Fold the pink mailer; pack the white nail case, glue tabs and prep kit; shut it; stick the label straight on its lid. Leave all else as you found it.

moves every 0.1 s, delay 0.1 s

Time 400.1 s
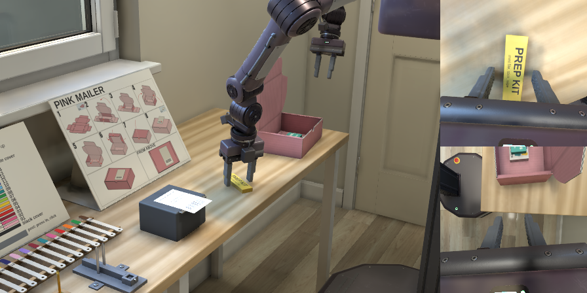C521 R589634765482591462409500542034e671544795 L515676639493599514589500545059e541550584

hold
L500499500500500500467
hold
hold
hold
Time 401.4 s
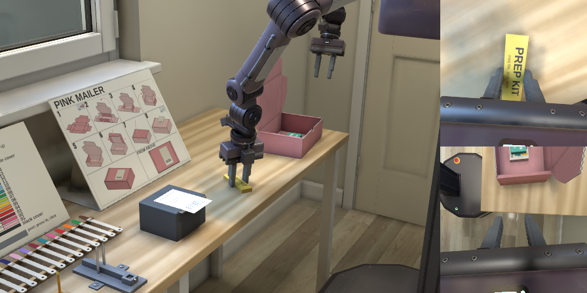C521 R589634765482591462409500542034e671544795 L515677638493599514589500545031e541550585

L502454499
L504455502500501500500
L512462512500504500500
L521471523500508500500
L531483535499513500500e489501513
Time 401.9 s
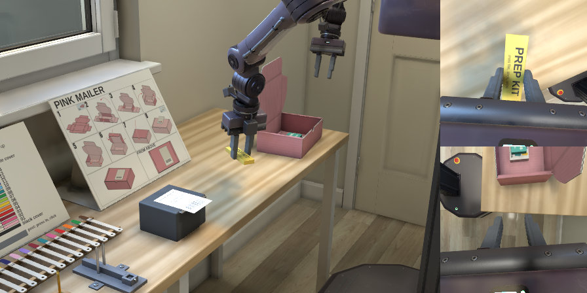C521 R589634765482591462409500542034e671544795 L517655640493599515591500542031e546541575

L539494543499516500500e481504523
L541498546500517500500
L542499546500518499500
L540499547500518499500
L536499549500518500500
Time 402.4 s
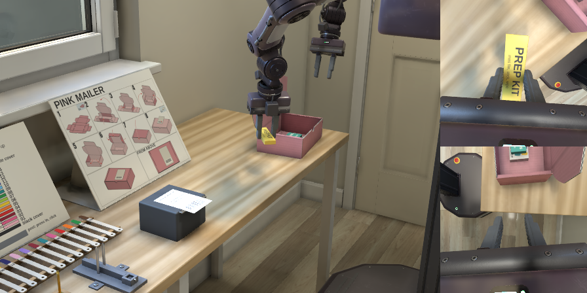C521 R589634765482591462409500542034e671544795 L537650664498599515599500514031e538544588

L530500553500518500500e482513555
L525500556501518500500e486510561
L522499557501518500500e491507562
L521500556500518500500
L520500556500517500500
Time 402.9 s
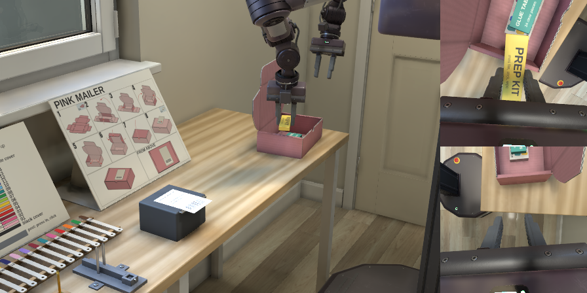C521 R589634765482591462409500542034e671544795 L552651694504599515598500479031e529551618

L519500552500516500500
L512499532501510500500
hold
L500499498
hold
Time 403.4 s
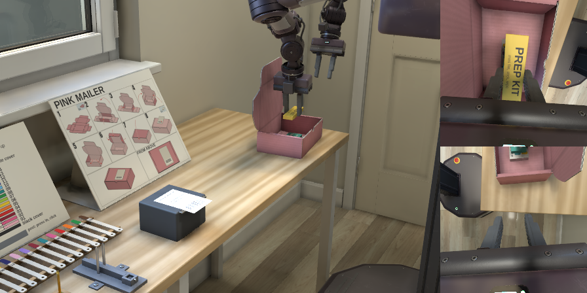C521 R589634766482591461409500542034e671544795 L559651716507599514591500458031e531554641

hold
hold
L500516500
L500531499e506512508
L500534498
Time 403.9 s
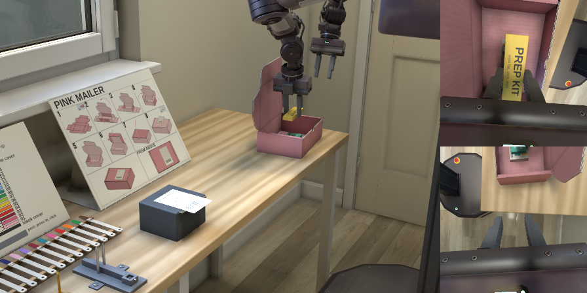C521 R589634765482591462409500542034e671544795 L559654715507599514591500458031e532555641

L500530498
L500523498
L500514498500500501515
L500507499
L501502499
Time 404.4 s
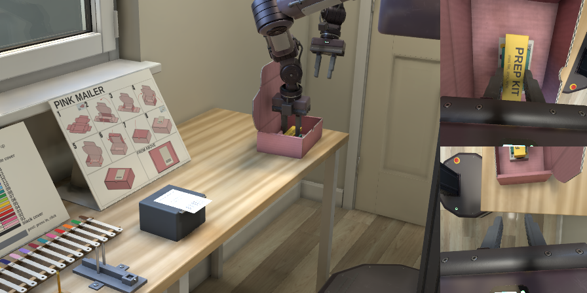C521 R589634765482591462409500542034e671544795 L559668715507599514591500458031e535562644

hold
hold
hold
hold
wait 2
R492497497498500501500 L500478499
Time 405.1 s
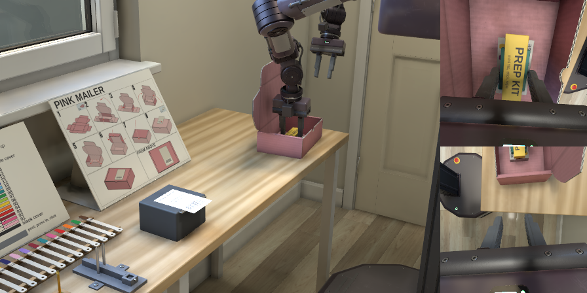C521 R589634765482591462409500542034e671544795 L559669715506599514591500458046e535562644

R483494495495500502500 L499458497
R480492495494500503500 L493454490502500499500e486475479
R481493495494500503500 L487460479505500497503e486477463
R481493494494500503500 L478467465508500496500e488478439
R480493494495500503500 L470474454510500495506e496481424
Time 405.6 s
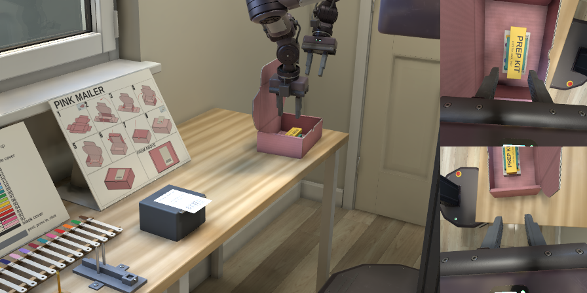C521 R580631764479586453409500542034e666545795 L555649709509598519591500458046e530552633

R480493494495500503500 L467477450512500494500e506481420
R481493494494500503500 L467478450512501494500
R482493496494500503500 L465478452512501494500
R481493496494500503500 L462479460513500493503
R481493496494500503500 L456485488515500492500
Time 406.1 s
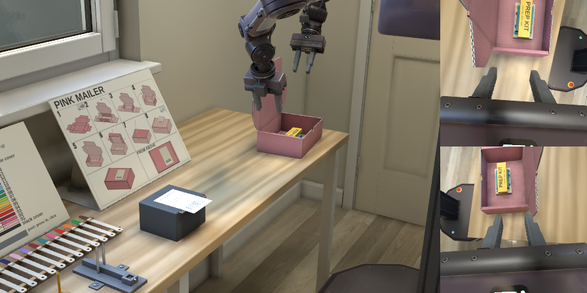C521 R569628761474579444409500542034e659548795 L536637682519590540590500457055e535542592

R481494496495501503500 L451492518517500492500
R481495497495501503500 L452498539516500492500e484511534
R483494498494500503500 L459501545514500493500e483514543
R490495498 L477500530508500497500
L496499509503499499500
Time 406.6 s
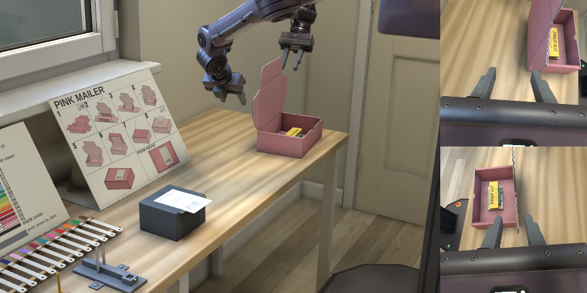C521 R558625759470571436409500542034e652550794 L511634696531571563590500457055e533545597

L503497499
hold
R501500500
hold
R499501501 L500501501
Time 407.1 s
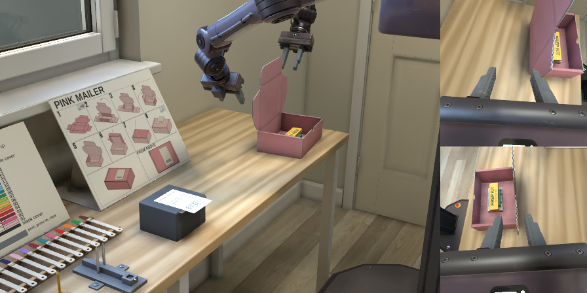C521 R559624759470571436409500542034e651550794 L511634696530570564591500458055e533546599

L500501501
hold
hold
hold
R501500500
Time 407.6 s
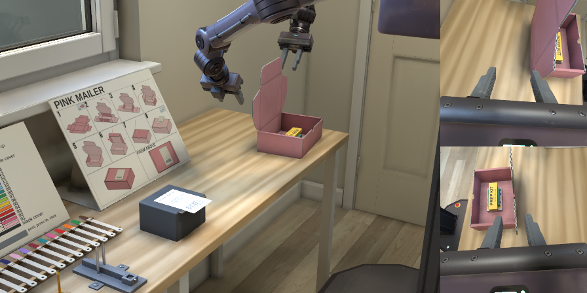C521 R558625759470571436409500542034e651550794 L511634697530570564591500458055e533546599

R498506495 L503503502
R493516484 L507510507
R490524477 L509515511
R489526475 L509516511
R489525475 L509515510
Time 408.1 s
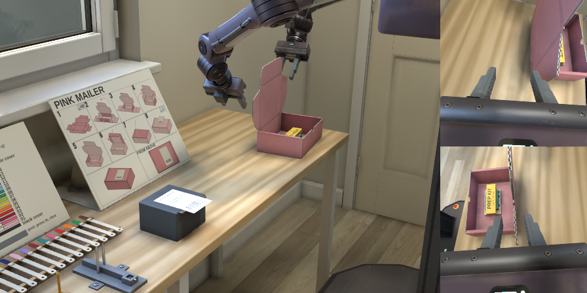C521 R555633752470571436409500542034e647554792 L513639700530570564591500457055e532548602

R489525476 L510515510
R492520481 L509512508
R497509491 L504505504
hold
hold
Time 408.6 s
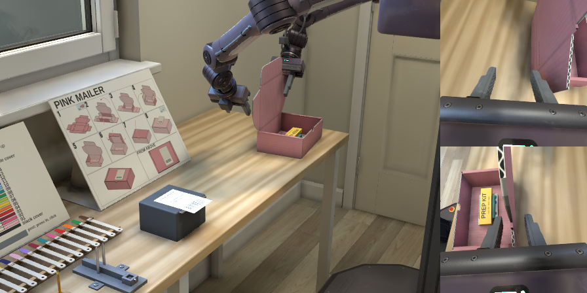C521 R550643743470571436409500542034e640561788 L517646705530570564591500458055e532553606

R502499500500500500466
R501499500
hold
hold
hold
hold
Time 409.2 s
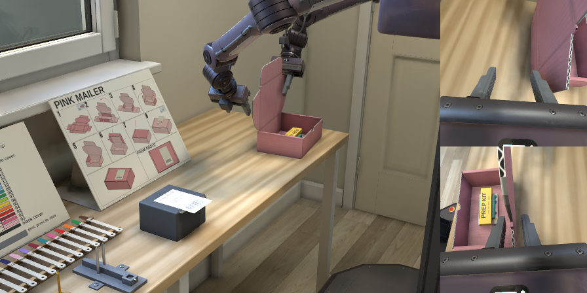C521 R550643743470571436409500542017e640561788 L517646704530570564591500458055e532553606

hold
hold
L504499496
L511499489
L517498486
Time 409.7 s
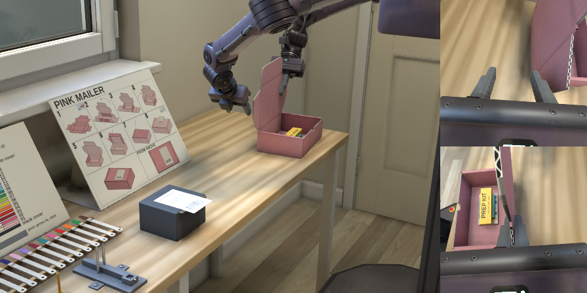C521 R550643743470571436409500542002e640561788 L517645704530570564591500458055e532553605

L518497489
L519496494
L521496499
L522496505e499498500
L522495512
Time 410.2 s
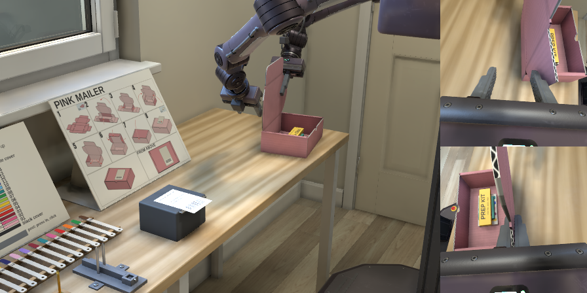C521 R551642743472570435408500540003e640561788 L526645699529571564591500458054e535552597

L519494516
L514494517
L510495518
L509496520
L507497516
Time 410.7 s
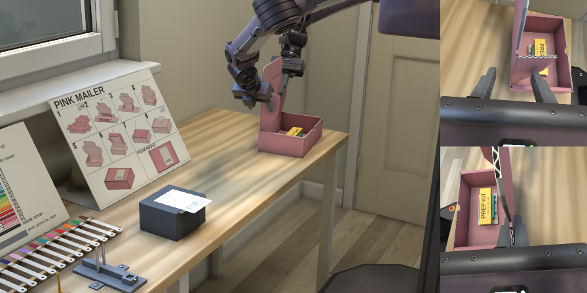C521 R550642743470571436409500542003e640561788 L534643706530571564590500457055e534552600

L504498509
hold
hold
L500499500500500500460
L500500500500500500460
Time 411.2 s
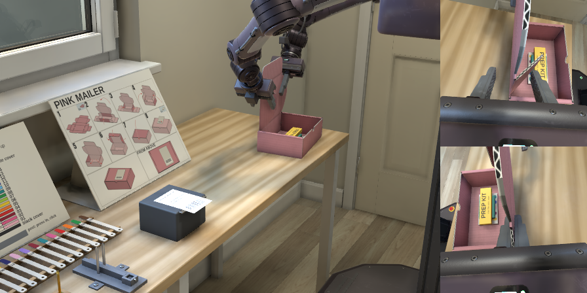C521 R550642743470571436409500542002e640561788 L536642710530571564590500457055e533553603

L501500500500500500460
hold
L500499499500499501460
L499499499500499501468
hold
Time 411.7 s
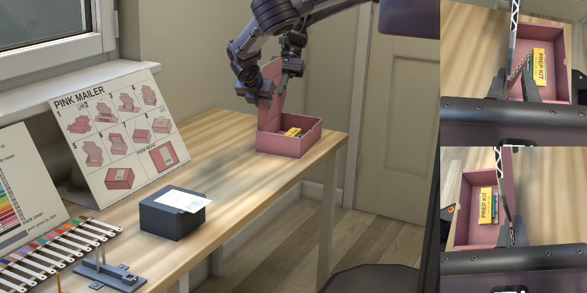C521 R550642743470571436410500543003e641561788 L536642710530571564590500457018e533553603

hold
hold
hold
R502499500500500500510
R502498500
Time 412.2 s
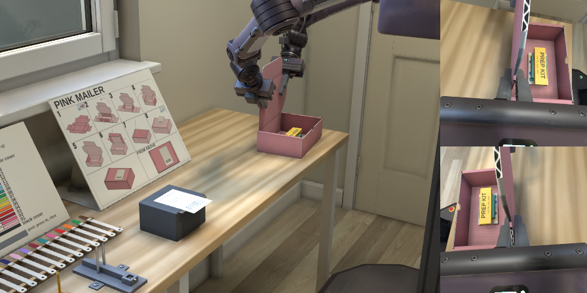C521 R550643743470571436409500542002e640561788 L536642710531571564590500457006e533553603

R502498500500500500523
R502498501 L500500500500499500500
R506491510499500500524
R513480525
R517472536500500500508 L502499499
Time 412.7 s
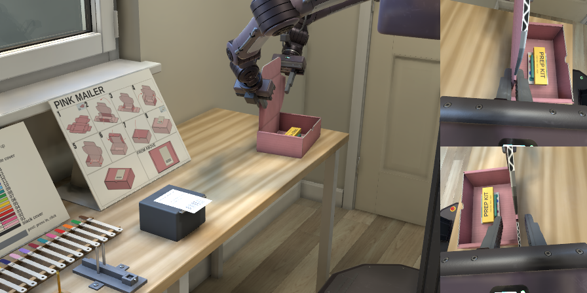C521 R552640746470571436409500542034e642560788 L535642710530571564591500458006e533553603

R518470540
R506480538500500500508
R485497534e472492496
R471513522500499500504e453499488
R469523508
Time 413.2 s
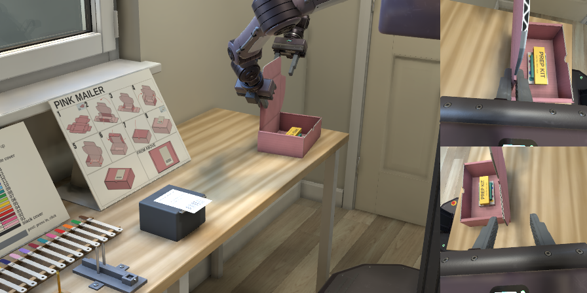C521 R552631767470571436409500542055e643552792 L536642710530571564591500458006e533553603

R477528492
R488530479 L501499499
R501524478
R514510487
R520500494
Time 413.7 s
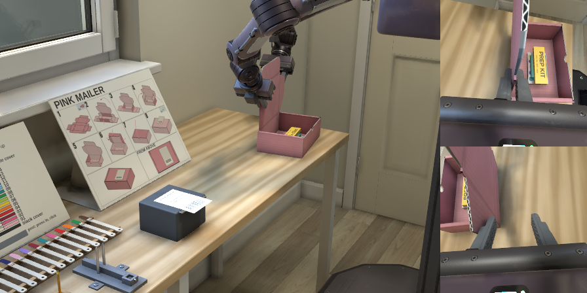C521 R545645761471571436409500542054e629558785 L535642710530571564591500458006e533553603

R521497493
R518497489
R515497484
R510496479
R505495475
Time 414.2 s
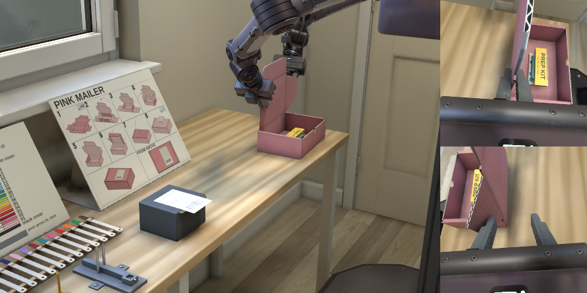C521 R554644756470571437409500542054e641559789 L536642710533570563589499455007e533553603

R499495476
R496496479
R493496480
R491497481
R492497484
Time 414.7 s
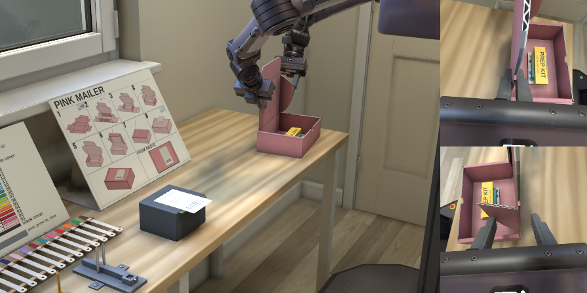C521 R552643746471571436409500542055e642561788 L535642710530571564591500458006e533553603

R496498492
hold
hold
R501499500500500500460
R500499499500500500460
R500499499500500501460
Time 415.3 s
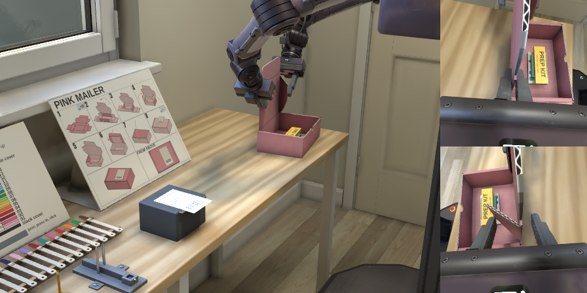C521 R551642743471571436409500542055e641562788 L535642710530571564591500458006e533553603

hold
R501500499500501500500
R501500499500501500460
hold
hold
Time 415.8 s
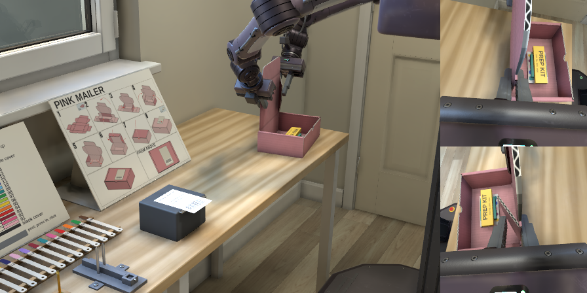C521 R550642743470571436409500542016e641562788 L536642710530571564590500457006e533553603

hold
hold
hold
hold
hold
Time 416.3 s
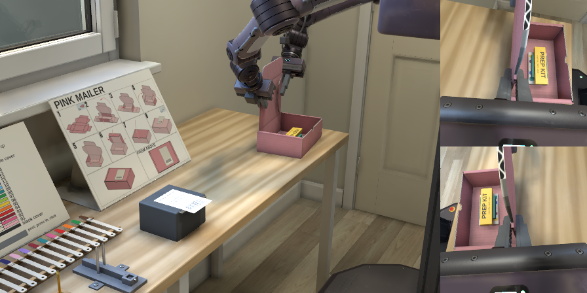C521 R551642743471571436409500541006e641562788 L536642710531571564590500457006e533553603

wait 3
L501498499
hold
L501498499
hold
hold
L500498499500499500511
L500497499501499500527
L500497498
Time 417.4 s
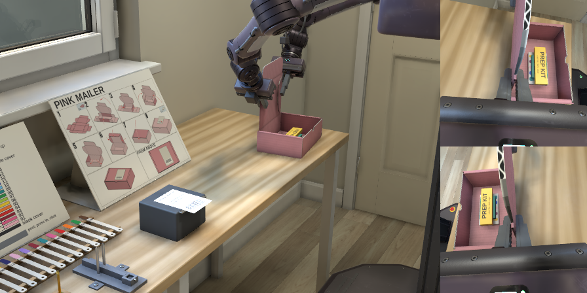C521 R551642742471570435409500541006e641562787 L536642710531571563590500457006e533553603

R501500501 L500497498500499500540
L500497498500499500540
L500496497501499499534
L496487488
L491476478500500500508
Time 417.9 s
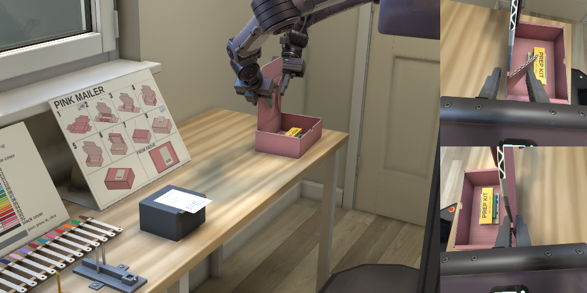C521 R550642743470571436409500542006e641562788 L535641709530571564591500458046e533552601

L489471474
R502499499501500501500 L490473475499500501500
R505500497503500506500 L497481487496500504500
R508501496505500511500 L505488501492499507500
R511501496506500514500 L509491507490499509500e493492511
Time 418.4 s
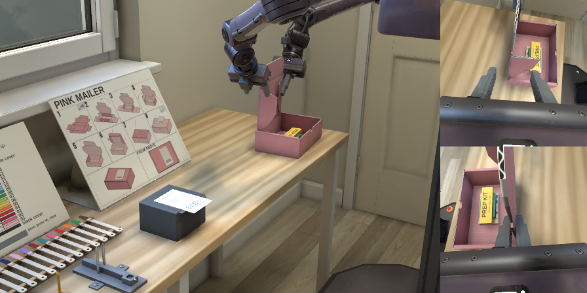C521 R551643742467571437409495542006e644562788 L530628698528573562591501458054e536544590

R511502496507500515500e526499504 L509491507490499509500e492491514
R511503496507500515500 L509492506490499509500e491492517
R510503495507500514500 L509492504490499509500
R510504495507500514500 L508492504490499509500
R510505495507499514500 L507491505491499509500
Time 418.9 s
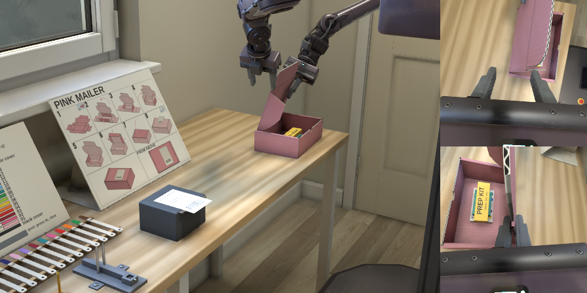C521 R556644740448567446415466540006e659562790 L535624701513587548591509459054e532540597

R510505495507499514500 L508491505491499510500
R509506495506500513500 L509492507491499509500
R506504497504500508500 L514496517492499507500
L519500528493499506500
L521503532494499506500
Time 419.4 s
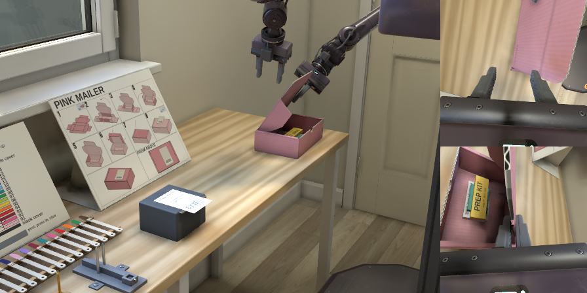C521 R560646738434558453425443535006e668564789 L540620707497595533590517459054e528537613

L522503530495499505500e501498555
L527502516497499503500
L529501502498500502500
L525503493
L519506491499500499500
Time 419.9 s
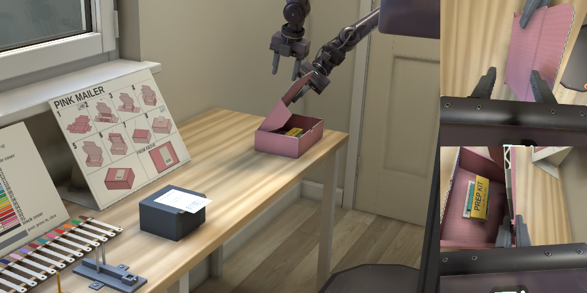C521 R560646738434558453425443534006e668563789 L553621719489596524589520459054e528537638

L515510492499500497500
L513514493498500496500
L510517493497500495500
L507520494497501495500
L503521496498501495500
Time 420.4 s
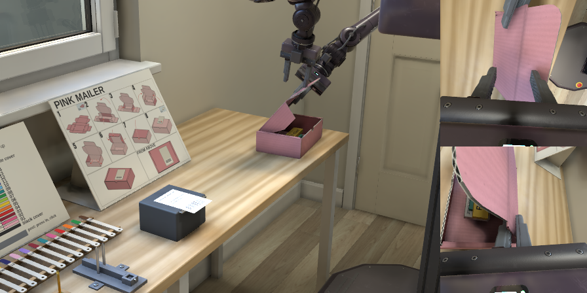C521 R561647738434559453425443533007e668564789 L561627716494597522590515459054e528541639

L500521497498500496497
L498520498498500496500
L498519499498500496494
L500515503499500497500e503505508
L502509507499500498500
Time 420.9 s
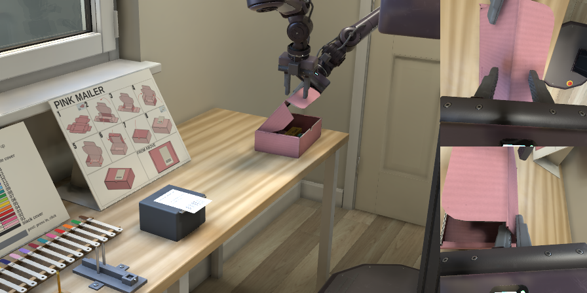C521 R561647738434559454425442533006e667564789 L561637715503598518590505458048e529547639

L502505510499500498497
L503503511500500498500
R500497495499500501500 L503503507
hold
R500498495
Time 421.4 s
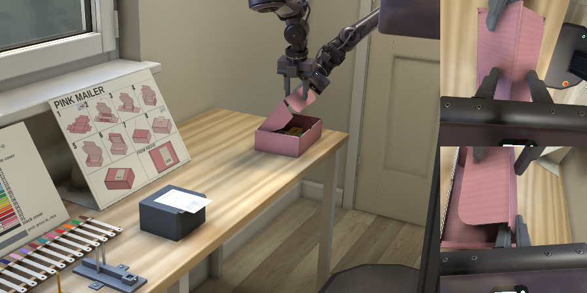C521 R561647739434559454425443534006e668564789 L562639720506599516591501458047e530547644

hold
R500498496499500500511
R501497496
R501497496499499501527
R501497497
R502497498499500500540
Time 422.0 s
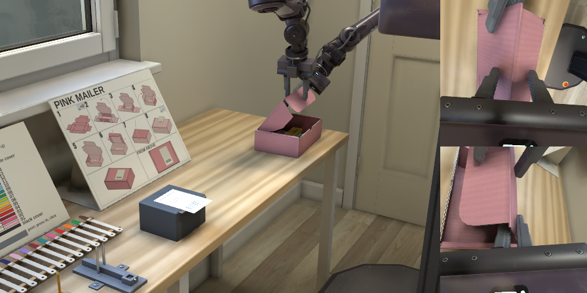C521 R560646739433558453426442534016e668564789 L562639720506599516590501457047e531547644

R502499499499500500527
R504497500
R514488508
R525478517500500499496
R527477523498500497500
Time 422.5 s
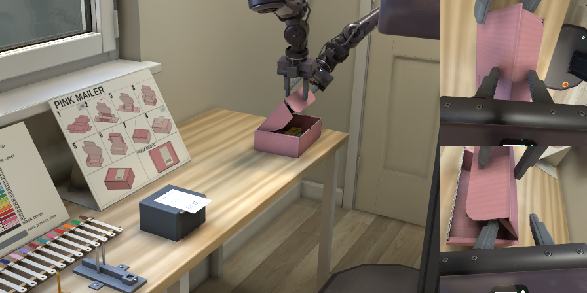C521 R565642742433558453426442534050e671561790 L562639720507598516590501457047e531548644

R520483523496500495487
R502499520493500491500
R485513517490500488488
R477518516489500486500
R477518515490500485490
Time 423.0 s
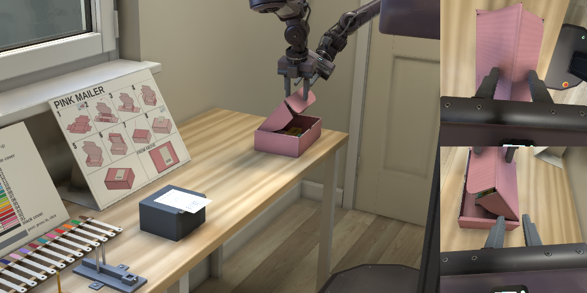C521 R567640753443561446418460541027e674555791 L562639720507598516590501457047e531548644

R478518514490500486500
R479518514490500486492 L500500499500500500500
R478520510490500486500
R477523504491500487500
R478525492494500491500
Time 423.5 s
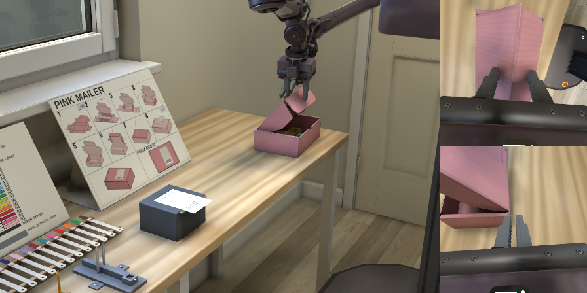C521 R554652760460562432411492545007e647563788 L562639720507599516590500457046e531548644

R482525480498500496493
R486527472500500498500
R488526470
R492522471
R496518475 L500501499
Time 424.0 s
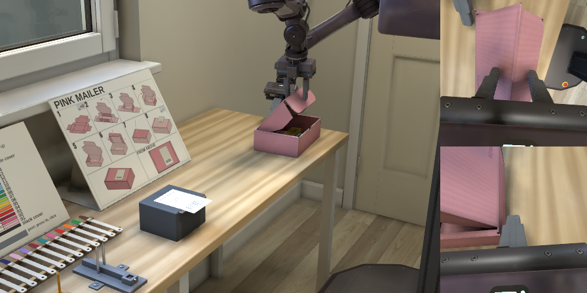C521 R545666748465561429411500545000e627572776 L562639720507598516591501457047e531548644

R499511484 L502504501503502505500
L504509503505504510500
L506513501507503514500
L508515498508501516500
L508516496509500517500
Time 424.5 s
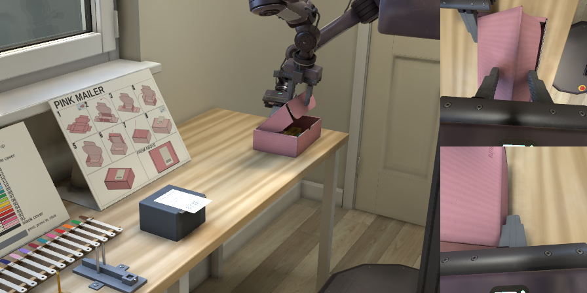C521 R544670743464562430411500545000e626575772 L564643720492597523587518455046e531549645

L508516496509500517500
L507515496509500515500
L506515497508500514500e507510511
L504512497507500512500
L503509498505500510500
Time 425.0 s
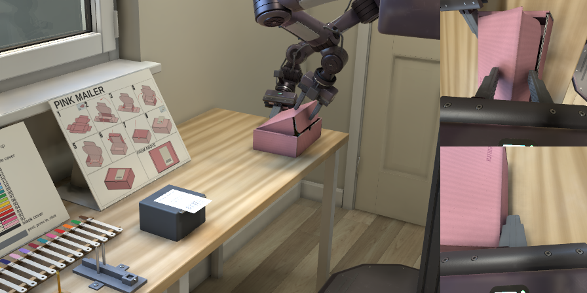C521 R545670743464562430411500545000e626575772 L568652719465586537578549460046e535557650

L502508498504500508500
L501507499503500505500
L501503499499500498500
L500499499495500490504
L501497499493500485500
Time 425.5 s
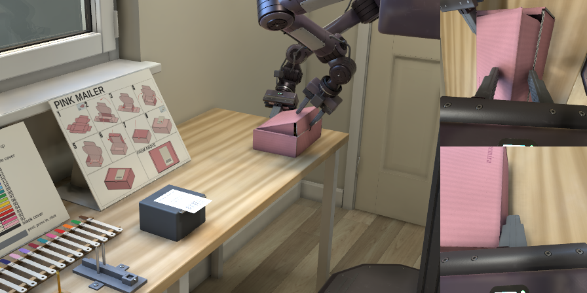C521 R545670743464562430411500545000e626575772 L569655718461583540575554461046e538559653

L502497498492500485510
L504498497492501486500
L506499496493500486513
L506500497494500487500e497496496
L505503497494500489500e498497499
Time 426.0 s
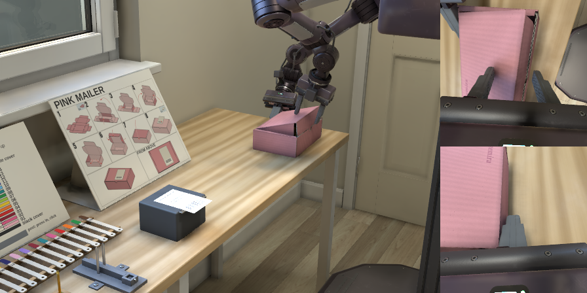C521 R545670743464562430411500545000e626575772 L571654717485595527586526456061e534557647

L505507497495500492500
L504509497497500494500
L503510498498500496500
L502511498498500496500
L502510498
